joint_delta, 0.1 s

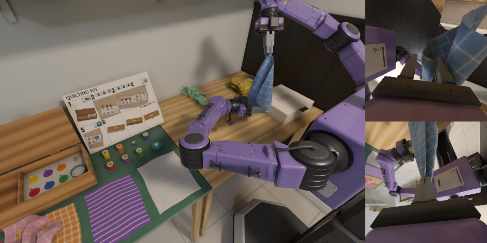R joints 120 17 90 58 36 -157 -22, 452 -45 429, -50 29 -82, -50 -87 0, 2. L joints 81 46 84 104 9 -67 -81, 391 -15 196, -44 -89 -10, 90 -44 0, 46. Torso joints 689. Base. Camera 11 646 717, 63 -39 -67, -54 -84 -2

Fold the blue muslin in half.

R500500500500501499500501 L500492499506494518495500 B500500500
